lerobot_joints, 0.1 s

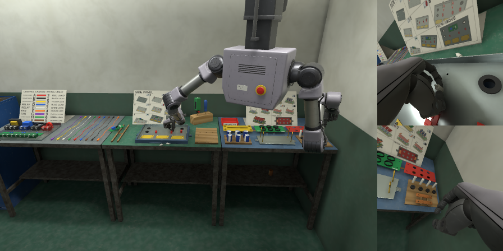R joints 3 11 124 9 -90 6, 461 -307 1006, 0 0 -100, 100 0 0, 3, tips 15 33 124, 22 60 126, 5 43 75, -11 40 66, -27 38 60. L joints -31 49 73 3 -40 99, 225 720 800, 2 4 -100, -26 -96 -4, 0, tips 14 -36 106, 22 -56 108, 5 -45 63, -12 -43 55, -28 -40 51. Torso joints 553. Base. Camera -1125 -357 1599, 76 51 -40, 55 -83 -1
{"right_j1.pos": 2.5, "right_j2.pos": 11.3, "right_j3.pos": 124.3, "right_j4.pos": 9.1, "right_j5.pos": -89.5, "right_j6.pos": 6.4, "right_grip.pos": 4, "right_thumb_x.pos": 15.2, "right_thumb_y.pos": 33.1, "right_thumb_z.pos": 124.2, "right_index_x.pos": 21.5, "right_index_y.pos": 59.6, "right_index_z.pos": 125.7, "right_middle_x.pos": 5.0, "right_middle_y.pos": 43.5, "right_middle_z.pos": 74.6, "right_ring_x.pos": -11.3, "right_ring_y.pos": 39.9, "right_ring_z.pos": 66.4, "right_little_x.pos": -27.0, "right_little_y.pos": 37.6, "right_little_z.pos": 59.8, "left_j1.pos": -30.7, "left_j2.pos": 48.7, "left_j3.pos": 73.1, "left_j4.pos": 3.2, "left_j5.pos": -40.3, "left_j6.pos": 99.3, "left_grip.pos": 0, "left_thumb_x.pos": 14.4, "left_thumb_y.pos": -36.0, "left_thumb_z.pos": 106.4, "left_index_x.pos": 21.7, "left_index_y.pos": -55.5, "left_index_z.pos": 108.5, "left_middle_x.pos": 5.0, "left_middle_y.pos": -44.7, "left_middle_z.pos": 62.6, "left_ring_x.pos": -11.8, "left_ring_y.pos": -43.4, "left_ring_z.pos": 55.5, "left_little_x.pos": -27.7, "left_little_y.pos": -40.0, "left_little_z.pos": 51.0, "t1.pos": 552.6, "forward.pos": 0.0, "left.pos": 0.0, "turn_left.pos": 0.0}

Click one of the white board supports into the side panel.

{"right_j1.pos": 2.5, "right_j2.pos": 11.9, "right_j3.pos": 124.4, "right_j4.pos": 9.5, "right_j5.pos": -89.6, "right_j6.pos": 6.7, "right_grip.pos": 4, "right_thumb_x.pos": 15.6, "right_thumb_y.pos": 32.7, "right_thumb_z.pos": 124.6, "right_index_x.pos": 21.4, "right_index_y.pos": 60.2, "right_index_z.pos": 125.2, "right_middle_x.pos": 5.0, "right_middle_y.pos": 43.3, "right_middle_z.pos": 74.3, "right_ring_x.pos": -11.3, "right_ring_y.pos": 39.9, "right_ring_z.pos": 66.5, "right_little_x.pos": -27.0, "right_little_y.pos": 37.6, "right_little_z.pos": 60.0, "left_j1.pos": -30.3, "left_j2.pos": 47.6, "left_j3.pos": 72.7, "left_j4.pos": 2.5, "left_j5.pos": -40.2, "left_j6.pos": 99.0, "left_grip.pos": 0, "left_thumb_x.pos": 18.6, "left_thumb_y.pos": -49.6, "left_thumb_z.pos": 100.5, "left_index_x.pos": 20.7, "left_index_y.pos": -39.6, "left_index_z.pos": 98.9, "left_middle_x.pos": 5.0, "left_middle_y.pos": -44.5, "left_middle_z.pos": 63.2, "left_ring_x.pos": -11.6, "left_ring_y.pos": -43.5, "left_ring_z.pos": 55.5, "left_little_x.pos": -27.5, "left_little_y.pos": -40.1, "left_little_z.pos": 50.9, "t1.pos": 552.2, "forward.pos": -0.2, "left.pos": 0.0, "turn_left.pos": 0.0}
